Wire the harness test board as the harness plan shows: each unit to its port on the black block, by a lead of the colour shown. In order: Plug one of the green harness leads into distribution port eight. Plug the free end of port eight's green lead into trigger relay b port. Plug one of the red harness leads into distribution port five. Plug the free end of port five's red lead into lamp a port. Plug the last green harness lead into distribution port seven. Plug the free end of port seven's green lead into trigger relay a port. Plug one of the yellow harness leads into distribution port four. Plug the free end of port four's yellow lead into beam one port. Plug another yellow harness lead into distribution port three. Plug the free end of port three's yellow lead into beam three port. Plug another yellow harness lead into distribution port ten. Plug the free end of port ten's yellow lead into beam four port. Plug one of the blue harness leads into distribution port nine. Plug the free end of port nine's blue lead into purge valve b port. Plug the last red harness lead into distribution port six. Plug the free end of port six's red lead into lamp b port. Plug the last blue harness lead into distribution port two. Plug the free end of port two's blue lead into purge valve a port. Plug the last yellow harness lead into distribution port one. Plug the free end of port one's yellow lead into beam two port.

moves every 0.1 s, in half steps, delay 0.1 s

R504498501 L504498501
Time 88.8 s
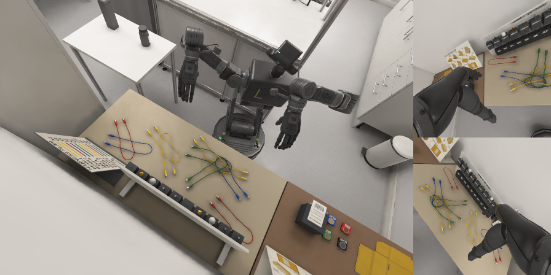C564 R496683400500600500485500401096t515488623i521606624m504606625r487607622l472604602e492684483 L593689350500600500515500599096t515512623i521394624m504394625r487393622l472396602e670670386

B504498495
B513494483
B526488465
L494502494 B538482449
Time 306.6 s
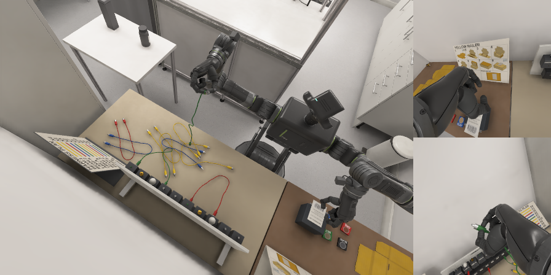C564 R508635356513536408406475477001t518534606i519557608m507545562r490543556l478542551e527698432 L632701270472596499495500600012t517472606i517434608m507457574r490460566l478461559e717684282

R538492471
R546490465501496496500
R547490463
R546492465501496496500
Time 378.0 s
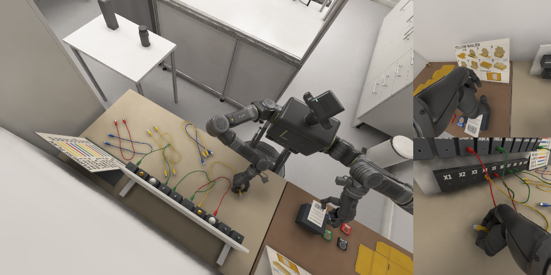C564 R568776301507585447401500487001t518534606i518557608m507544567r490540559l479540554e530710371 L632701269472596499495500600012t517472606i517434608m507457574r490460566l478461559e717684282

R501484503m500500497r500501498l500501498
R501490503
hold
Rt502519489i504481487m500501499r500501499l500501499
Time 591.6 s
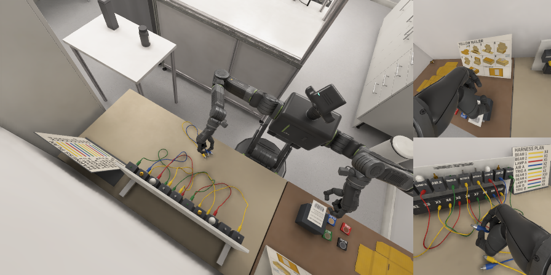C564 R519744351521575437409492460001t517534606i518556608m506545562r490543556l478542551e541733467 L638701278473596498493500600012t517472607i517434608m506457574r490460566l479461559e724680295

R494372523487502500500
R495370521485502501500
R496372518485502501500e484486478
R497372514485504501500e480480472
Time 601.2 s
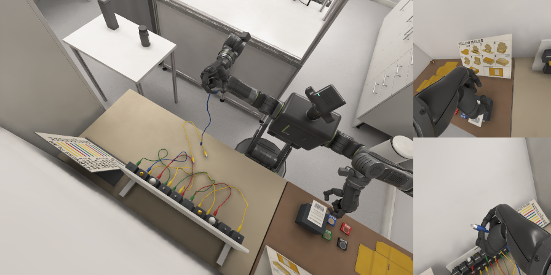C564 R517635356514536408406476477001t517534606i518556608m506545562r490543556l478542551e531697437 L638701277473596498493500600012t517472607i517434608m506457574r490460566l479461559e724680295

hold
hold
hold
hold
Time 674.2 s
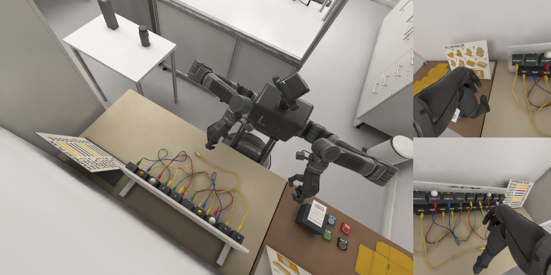C564 R522701339512596474408500460067t500473614i517567608m506543574r490541566l479539559e500677426 L598701293473596498493500600012t517472607i517434608m506457574r490460566l479461559e684680310

B505472499
B503486500
hold
hold
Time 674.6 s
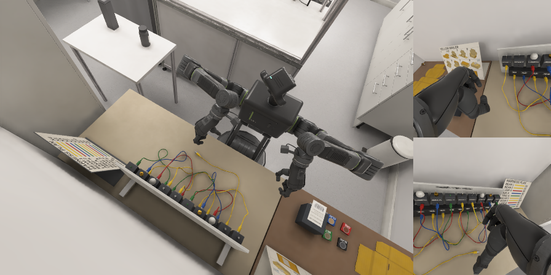C564 R515700342512596474408500460067t500473614i517567608m506543574r490541566l479539559e493676428 L591701296473596498493500600012t517472607i517434608m506457574r490460566l479461559e678680313

hold
R494500504500500500500
hold
hold
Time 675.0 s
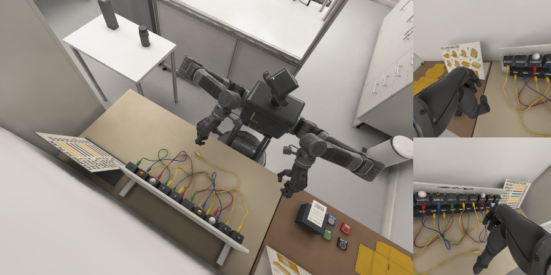C564 R515701342511596475408500460067t500473614i517567608m506543574r490541566l479539559e493677429 L591701296472596498493500600012t517472607i517434608m506457574r490460566l479461559e677680313

hold
R504496501
hold
hold
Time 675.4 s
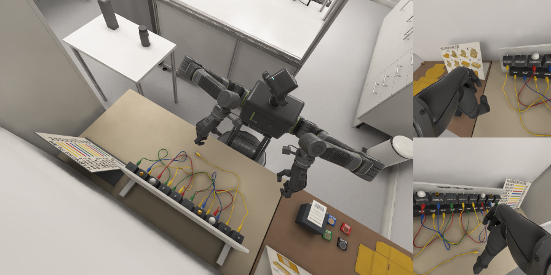C564 R515700342511596475408500460067t500473614i517567608m506543574r490541566l479539559e493677429 L591701296472596498493500600012t517472607i517434608m506457574r490460566l479461559e677680313

L482514515501506503500
L462530529501512504500
L439550547502518507500
L429558554502522507500
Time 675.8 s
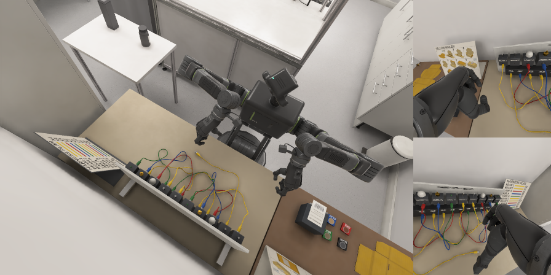C564 R515700342511596475408500460067t500473614i517567608m506543574r490541566l479539559e493677429 L585706300470595500499500600012t517472607i517434608m506457574r490460566l479461559e674681311

L422566560504524508500
L422568562503524510500e451510483
L419568563503524510500
L420568561503526510500
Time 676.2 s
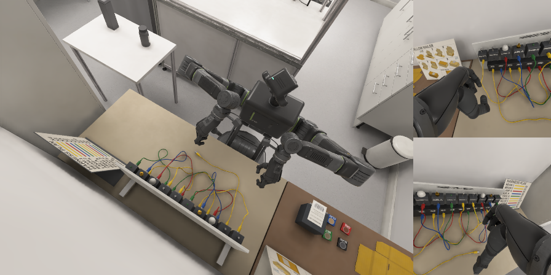C564 R515700342511596475408500460067t500473614i517567608m506543574r490541566l479539559e493677429 L570719311466594507515498599012t517472607i517434608m506457574r490460566l479461559e664683308

L420568561503526510500
L422568560502526511500
L420568559502524511500e428524488
L420568559503524510500
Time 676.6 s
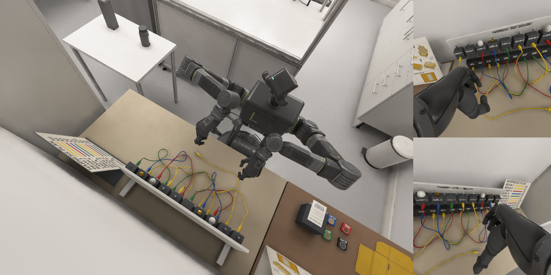C564 R515700342511596475408500460067t500473614i517567608m506543574r490541566l479539559e493677429 L554732323462591515531498595012t517472607i517434608m506457574r490460566l479461559e651688305

L420568561503524510500
L420568561503526510500
L420568559503526510500
L421568557503524510500
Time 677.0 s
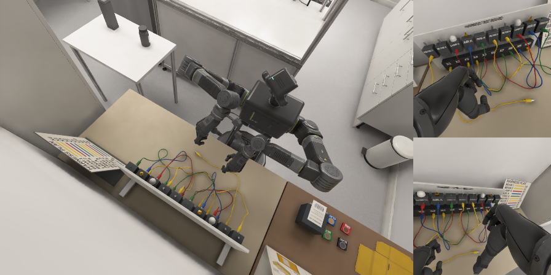C564 R515700342511596475408500460067t500473614i517567608m506543574r490541566l479539559e493677429 L538745335461589523547498588012t517472607i517434608m506457574r490460566l479461559e635695304

L421570557502522511500
L424572556502522511500e425554510
L429576552503520510500
L440576545502516507500
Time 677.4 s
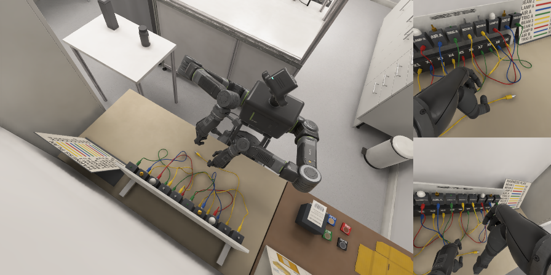C564 R515700342511596475408500460067t500473614i517567608m506543574r490541566l479539559e493677429 L523759346460586531560499580012t517472607i517434608m506457574r490460566l479461559e621705305

L454568535501510504500
L468552525501506504500
L485530512
L494512504
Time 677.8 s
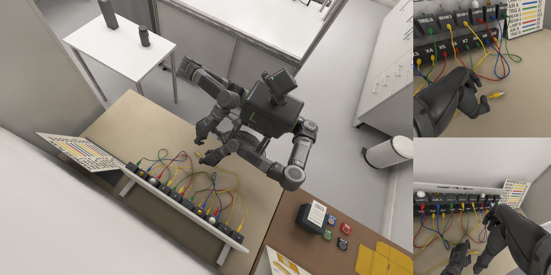C564 R515700342511596475408500460067t500473614i517567608m506543574r490541566l479539559e493677429 L516771352460585534564500577012t517472607i517434608m506457574r490460566l479461559e613714307

L500500500
hold
hold
L492512510500502500500
L481526519500506500500
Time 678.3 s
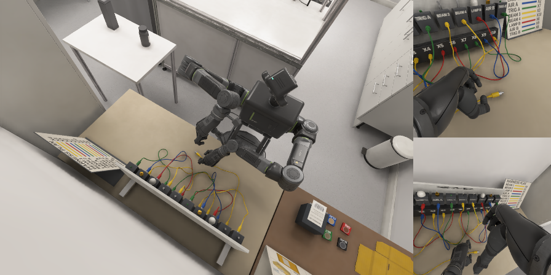C564 R515700342511596475408500460067t500473614i517567608m506543574r490541566l479539559e493677429 L515771352459585534564500577012t517472607i517434608m506457574r490460566l479461559e612714308

L471538528500508500500
L472540526500506500500
L478538520500504500500e473542516
L487534513e487552508
